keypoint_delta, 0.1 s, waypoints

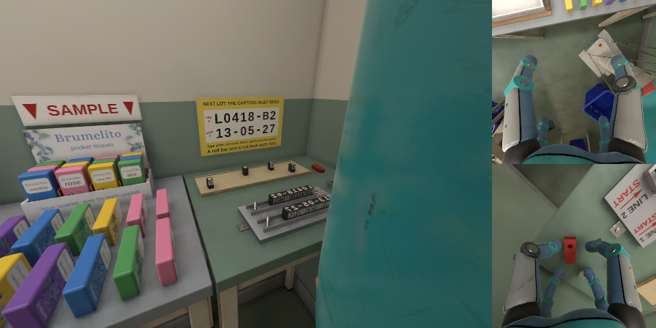R 337 232 445, -1 100 -1, -38 0 92, 51, tips 0 -33 123, 31 0 123, 0 31 124, -31 0 123. L -351 -61 -95, 0 100 0, 50 0 86, 126, tips 0 73 123, 73 0 123, 0 -73 123, -73 0 123. Base. Head -60 22. Camera 284, 0 37 93, 100 0 0

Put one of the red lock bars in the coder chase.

R510507505494500516507499486t500509497i488500496m500488496r512500496 L500500500 B500500500 E503502
